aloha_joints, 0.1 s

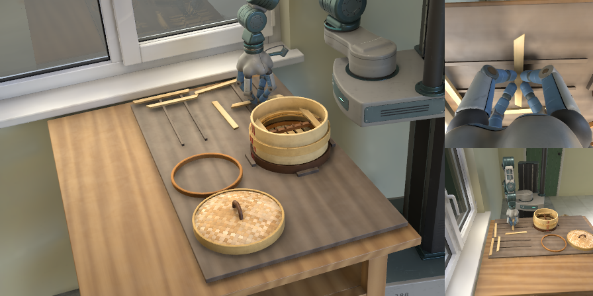R joints 72 -88 20 129 0 31 -39, 402 -74 42, 0 0 -100, 57 82 0, 17, tips 0 -19 156, 18 0 156, 0 17 156, -20 0 156. Torso joints 583. Base. Camera 622 1754 1045, -4 -84 -54, -99 11 -8
[1.252, -1.527, 0.343, 2.250, -0.004, 0.549, -0.684, 0.11, 0.000, -0.019, 0.156, 0.018, 0.000, 0.156, 0.000, 0.017, 0.156, -0.020, 0.000, 0.156, 0.583, 0.000, 0.000, 0.000]

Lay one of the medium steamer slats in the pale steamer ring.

[1.251, -1.530, 0.328, 2.254, -0.004, 0.560, -0.672, 0.01, 0.000, -0.017, 0.155, 0.013, 0.000, 0.154, 0.000, 0.011, 0.154, -0.015, 0.000, 0.154, 0.583, 0.000, 0.000, 0.000]
